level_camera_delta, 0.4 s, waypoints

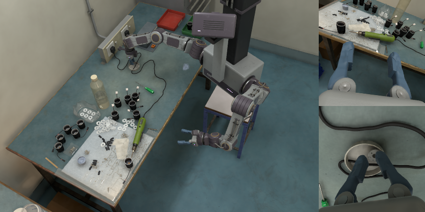R -322 1601 1629, 0 100 0, 19 0 98, 13. L 1 1430 885, -92 26 30, 31 0 95, 57. Base. Camera 1632, -7 79 61, 100 8 0

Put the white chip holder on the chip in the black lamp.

R503508493500528500500 L500500500 B500500500
